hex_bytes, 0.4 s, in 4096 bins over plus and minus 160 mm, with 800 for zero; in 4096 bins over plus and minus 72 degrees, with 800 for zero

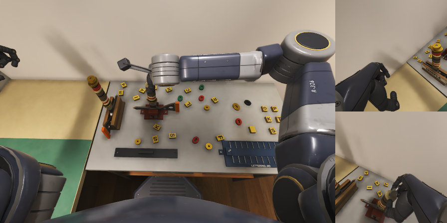R -68 441 369, -26 96 1, 4 0 100, 12, tips 18 28 106, 18 65 108, 7 45 63, -10 43 56, -22 42 50. L -491 331 328, 9 100 -1, -19 0 -98, 26, tips 16 -19 107, 16 -75 108, 6 -44 74, -10 -40 66, -21 -39 59. Base. Head 1 60. Camera 1410, 0 87 50, 100 0 0

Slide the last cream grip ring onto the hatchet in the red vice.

73C8077AF8037FF7F8D4180178082E7EC8A58418008008008008008008008008007FC800802800800800BC4800800800800800800800800800800800800800800800800800800800800
